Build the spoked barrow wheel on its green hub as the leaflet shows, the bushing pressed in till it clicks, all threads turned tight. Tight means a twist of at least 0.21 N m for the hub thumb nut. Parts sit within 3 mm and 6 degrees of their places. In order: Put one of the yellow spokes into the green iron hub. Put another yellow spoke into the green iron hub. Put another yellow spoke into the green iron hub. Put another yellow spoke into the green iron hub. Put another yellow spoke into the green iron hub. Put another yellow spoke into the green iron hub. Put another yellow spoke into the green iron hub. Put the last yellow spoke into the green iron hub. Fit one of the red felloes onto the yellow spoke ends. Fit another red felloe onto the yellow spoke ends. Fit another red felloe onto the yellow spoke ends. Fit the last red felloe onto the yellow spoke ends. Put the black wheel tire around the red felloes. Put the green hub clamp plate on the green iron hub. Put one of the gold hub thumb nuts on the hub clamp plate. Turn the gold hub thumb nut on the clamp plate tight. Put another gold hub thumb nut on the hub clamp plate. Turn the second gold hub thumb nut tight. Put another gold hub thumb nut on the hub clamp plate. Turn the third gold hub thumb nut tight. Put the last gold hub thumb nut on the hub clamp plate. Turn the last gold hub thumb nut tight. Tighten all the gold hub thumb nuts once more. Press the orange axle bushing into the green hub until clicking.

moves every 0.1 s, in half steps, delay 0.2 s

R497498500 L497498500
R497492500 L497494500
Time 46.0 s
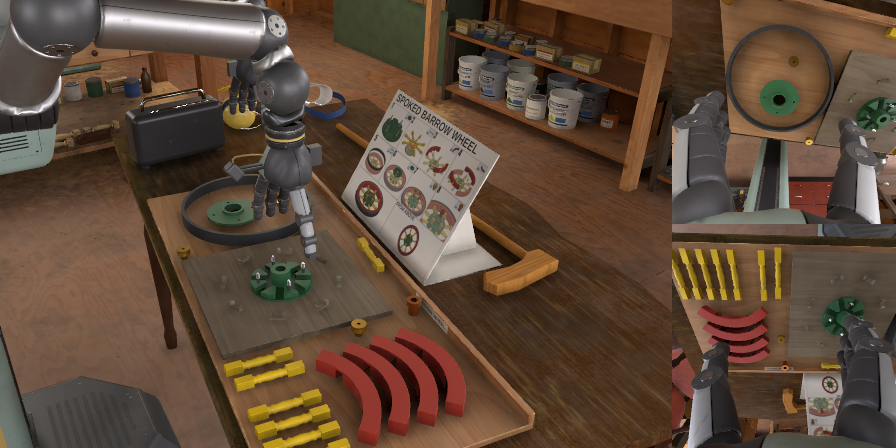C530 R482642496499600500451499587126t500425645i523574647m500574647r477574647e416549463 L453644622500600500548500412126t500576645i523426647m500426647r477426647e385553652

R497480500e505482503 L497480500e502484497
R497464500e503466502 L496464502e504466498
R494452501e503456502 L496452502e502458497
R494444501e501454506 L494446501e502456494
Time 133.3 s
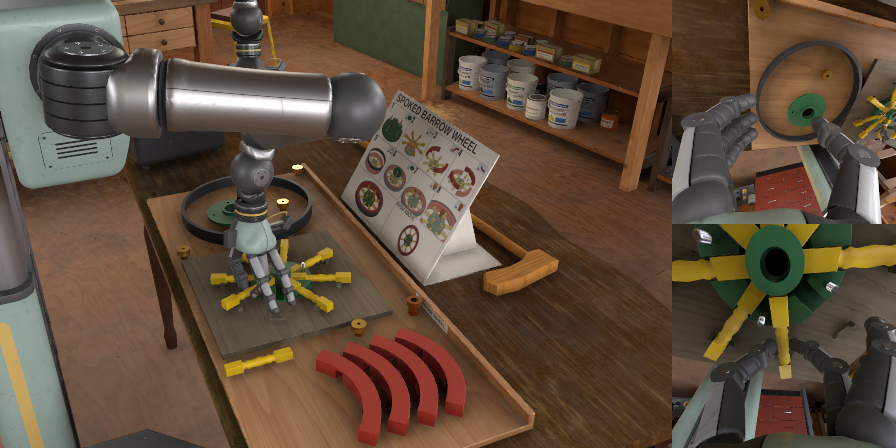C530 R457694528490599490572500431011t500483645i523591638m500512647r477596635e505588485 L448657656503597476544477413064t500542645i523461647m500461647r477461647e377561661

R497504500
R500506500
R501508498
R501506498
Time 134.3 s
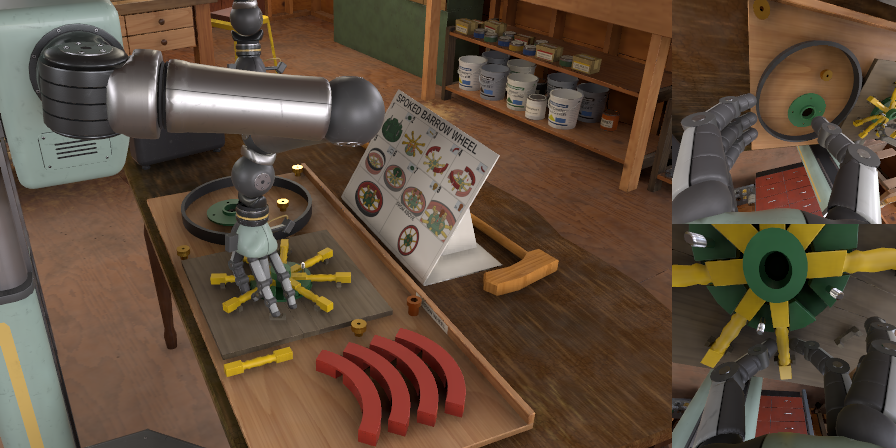C530 R457696528490599490572500431011t500484645i523591638m500513646r477596635e504589486 L448657656503597476544477413064t500542645i523461647m500461647r477461647e377561661

R500498497t500499500m500499500
R500496497m500501500
R500494497t500499500
R498488499t500499500m500501500
R498480499t500498500m500501500
R500474497t500497500i500504498m500504500r500502498
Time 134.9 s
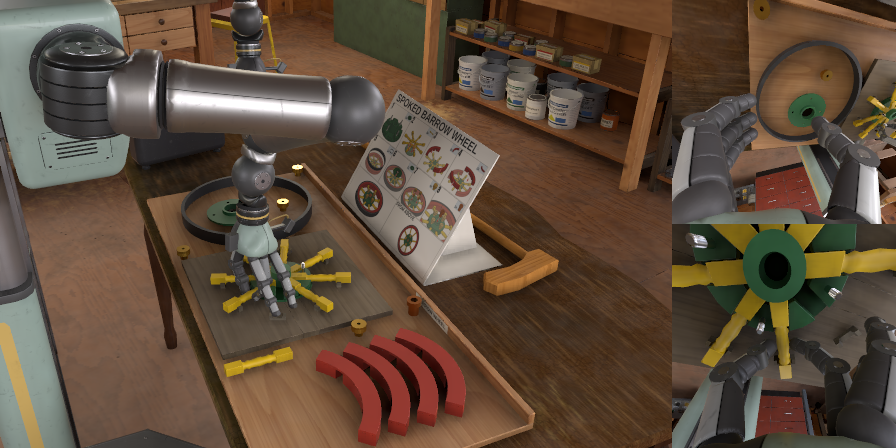C530 R457695528490599490572500431014t500482645i523591638m500514647r477596635e504589485 L448657656503597476544477413064t500542645i523461647m500461647r477461647e377561661

R501472496t500498500i500508495m500504500r500505496
R501474481500504500500i500508494
R505476462500510500500i500506495m500502500r500507494
R513478430500518500500i500504497r500504496
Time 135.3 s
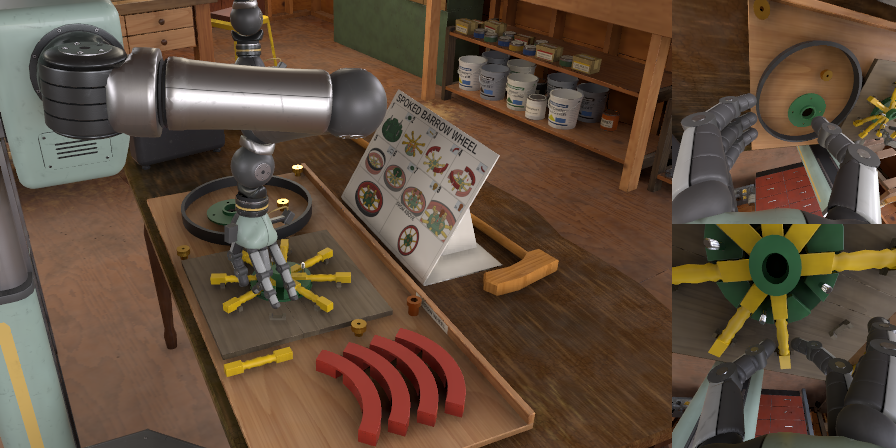C530 R457690528490599490572500430019t500480645i523597634m500517647r477597634e505585483 L448657656503597476544477413064t500542645i523461647m500461647r477461647e377561661

R517482400500526500500r500503497
R521488377502532501500e496484350
R521498370502534501500i500502498e479486336
R520514382500532500500r500503498
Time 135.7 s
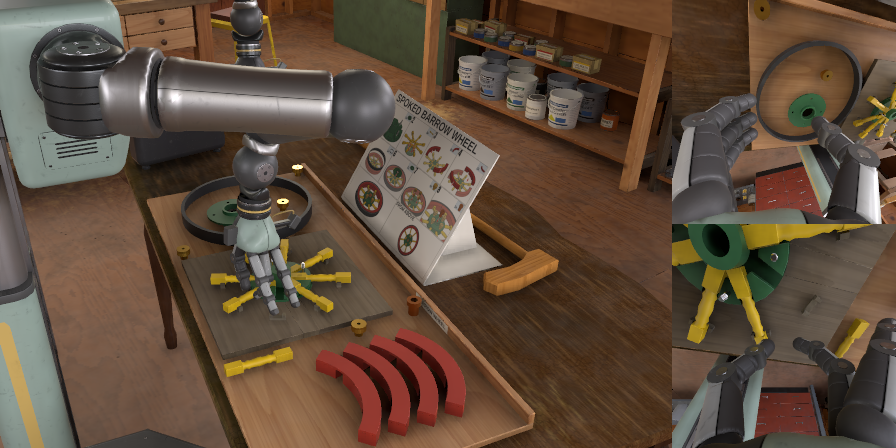C530 R461686511489599491560500420021t500480645i523601631m500518647r477599632e507581459 L448657656503597476544477413064t500542645i523461647m500461647r477461647e377561661

R517528404500526500500i500501499
R511534436500516500500r500503497
R504532466500508500500
R502522487
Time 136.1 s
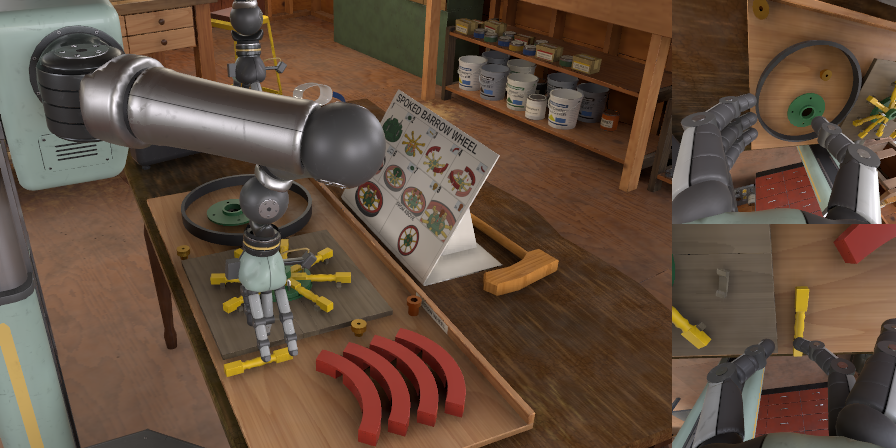C530 R466690487487599494541500409021t500480645i523602629m500518647r477601631e499583431 L448657656503597476544477413064t500542645i523461647m500461647r477461647e377561661

R499510494
hold
hold
hold
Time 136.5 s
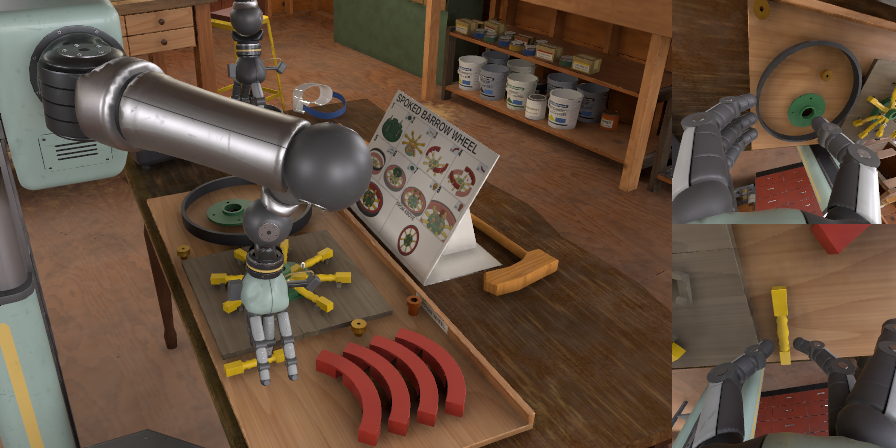C530 R466694485487599495539500408021t500480645i523602629m500518647r477603629e498585429 L448657656503597476544477413064t500542645i523461647m500461647r477461647e377561661

R500512500
R499526502500502500500e496530502
R497532500e495534504
R498528496
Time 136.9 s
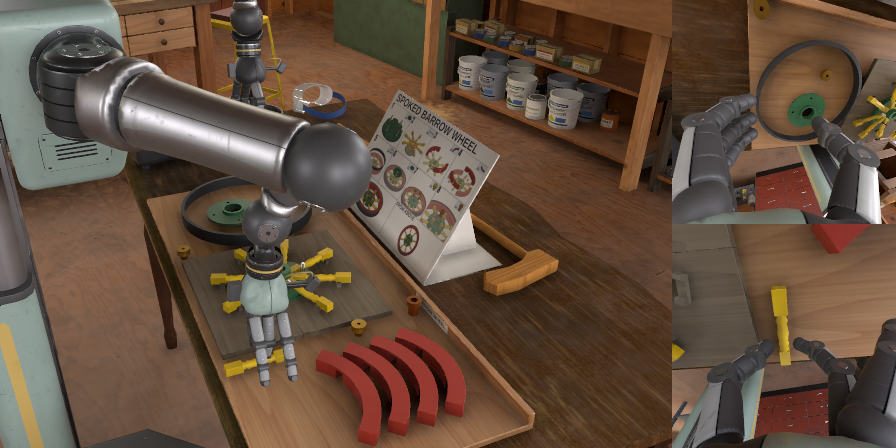C530 R466696485487599495539500408021t500480645i523602629m500518647r477603629e497587429 L448657656503597476544477413064t500542645i523461647m500461647r477461647e377561661

R500516497500500500500
R498504499
hold
hold
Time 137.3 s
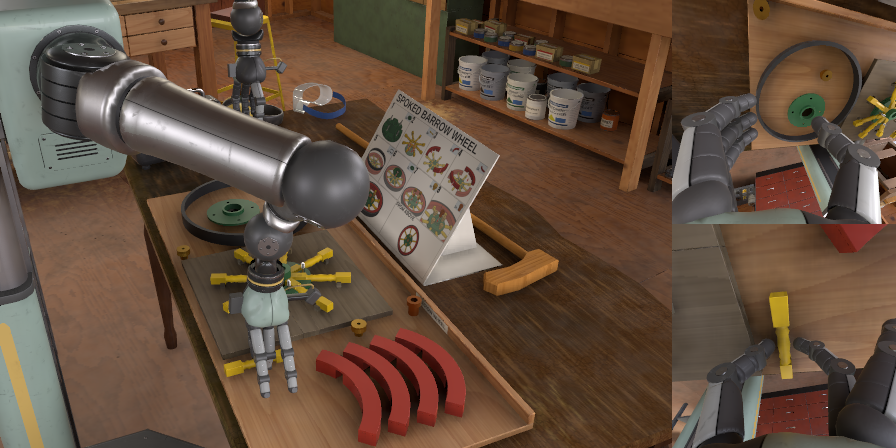C530 R466700485487599494538500408020t500480645i523602629m500518647r477603629e497590430 L448657656503597476544477413064t500542645i523461647m500461647r477461647e377561661

Rt500503500m500496500
R498498499t500504500m500495500
Rt500504500m500495500
Rt500505500m500495500
Rt500501500m500498499
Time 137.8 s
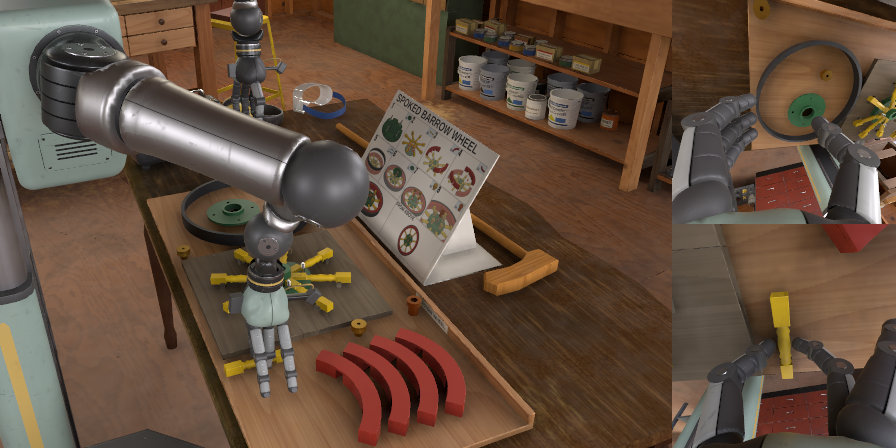C530 R466700485487599494538500408015t500483645i523602629m500515647r477603629e497590430 L448657656503597476544477413064t500542645i523461647m500461647r477461647e377561661

R500498497t500503499i500497503m500494498r500497503
R500494497i500494505m500494497r500494505
R498490499t500504499m500493498
R498476499i500495504r500494505
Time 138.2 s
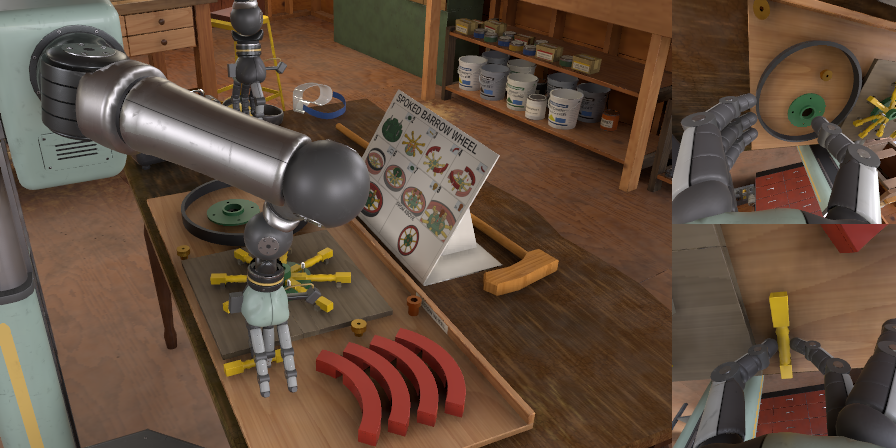C530 R466700485487599494538500408012t500484645i523602630m500514647r477602630e497590430 L448657656503597476544477413064t500542645i523461647m500461647r477461647e377561661

R498462499500502500500i500495504r500494505
R499444504500512497500i500494504r500494504
R502432514500526497500t500504498i500496503r500497502
R503440527499546494500
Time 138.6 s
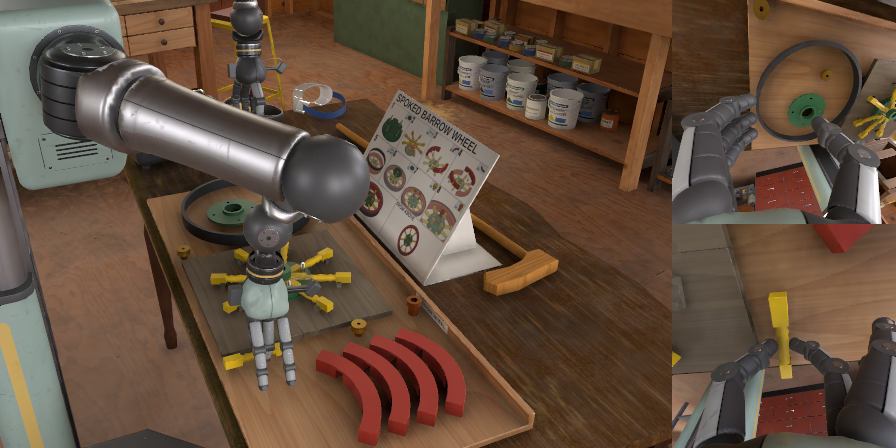C530 R466694485487599495537500407011t500484645i523595636m500513647r477595636e497586428 L448657656503597476544477413064t500542645i523461647m500461647r477461647e377561661

R504458540500562493500i500497502r500498501
R505478548502574494500i500498501e516492533
R507492552502584494500e519496538
R507498552503586495500i500499501r500498501
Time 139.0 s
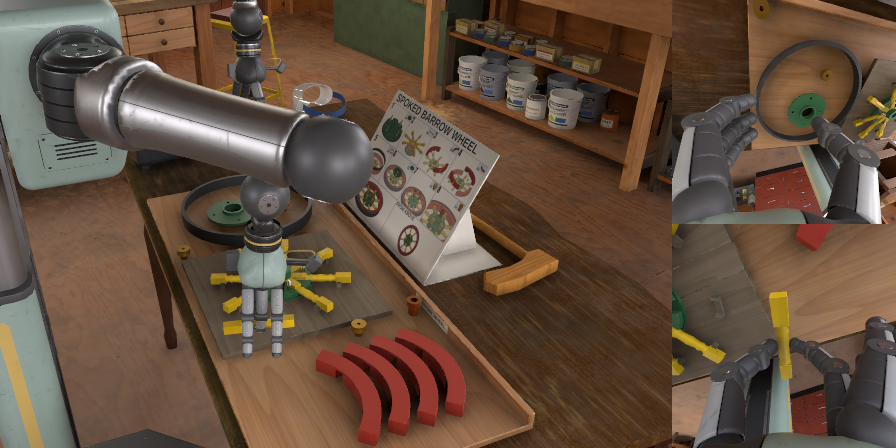C530 R467682492490599499499498400011t500484645i523591638m500513647r477591638e499582432 L448657656503597476544477413064t500542645i523461647m500461647r477461647e377561661

R505500552504586498500
R505500552504586498500
R505500552506586499500i500500499
R505500552507586500500i500502498e511508537
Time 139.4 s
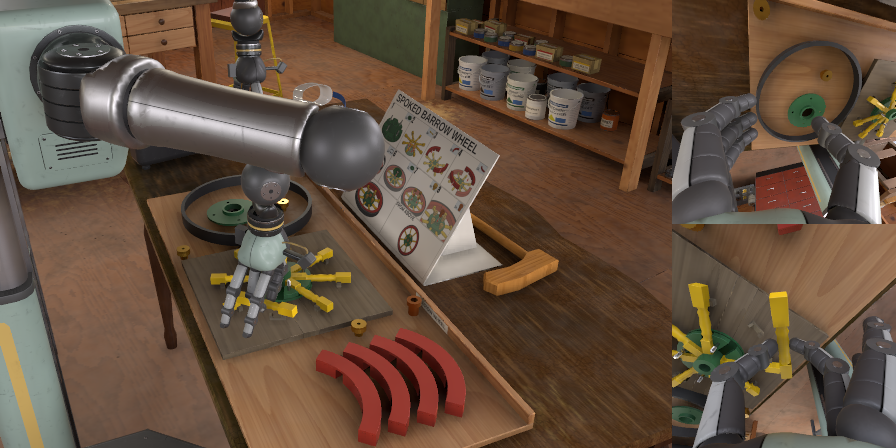C530 R469682504494600505439500421011t500484645i523590639m500513647r477588639e503584441 L448657656503597476544477413064t500542645i523461647m500461647r477461647e377561661

R506502551509582501500i500501499e509506536
R506514546509574501500i500499500
R505528535506560502500
R502536521505540503500
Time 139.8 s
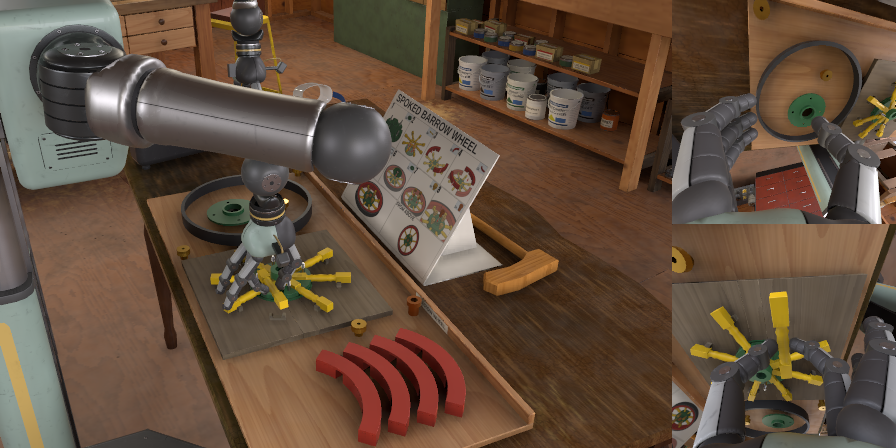C530 R470683516498599511404501472011t500484645i523590638m500513647r477588640e504586449 L448657656503597476544477413064t500542645i523461647m500461647r477461647e377561661

R500538510503524502500
R500528503
R500514500
R498506499
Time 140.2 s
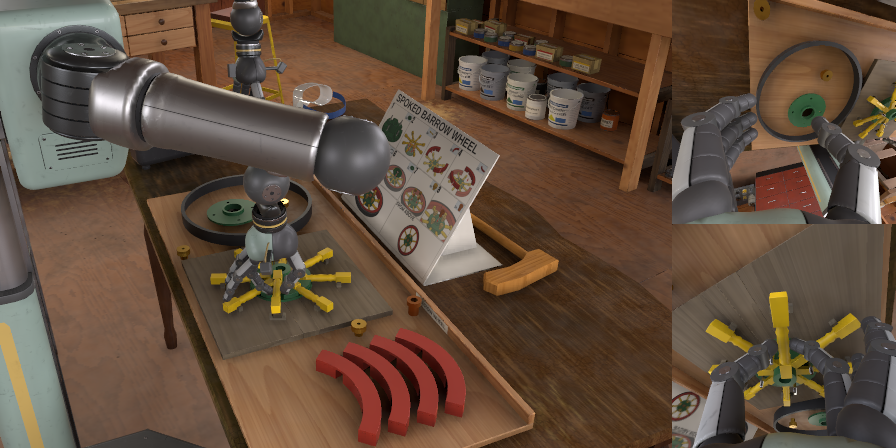C530 R471691521499599513400500499011t500484645i523588639m500513647r477588640e504592451 L448657656503597476544477413064t500542645i523461647m500461647r477461647e377561661

hold
hold
hold
R500500497i500503498r500503498
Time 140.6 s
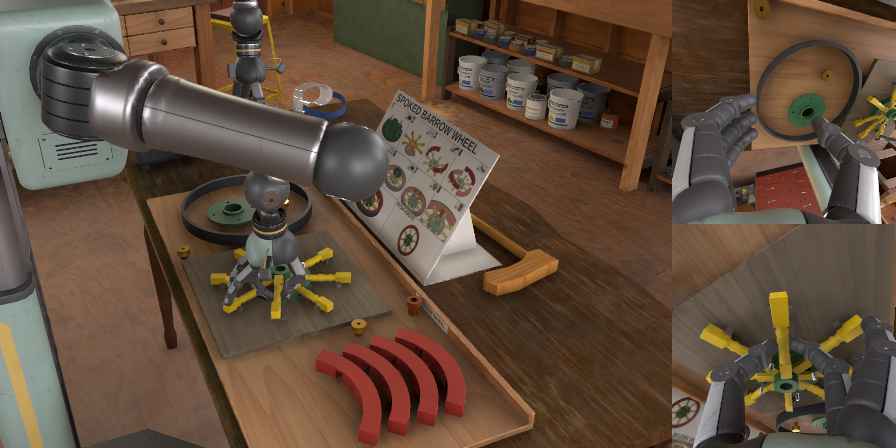C530 R471692521500599513400500499011t500484645i523589639m500513647r477589639e504593451 L448657656503597476544477413064t500542645i523461647m500461647r477461647e377561661

hold
Ri500503498r500503498
Ri500503498r500503498
Ri500503498r500503498
Ri500503498r500503498
Ri500503498r500503498
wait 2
Ri500506495r500508493
Rr500508493
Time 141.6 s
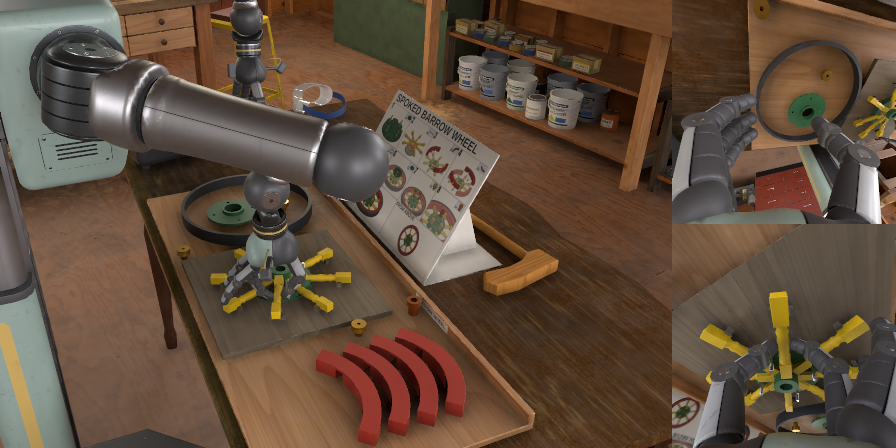C530 R471692521500599513400500499011t500484645i523595635m500513647r477595635e504593451 L448657656503597476544477413064t500542645i523461647m500461647r477461647e377561661

hold
Rr500503498
hold
Rr500501499
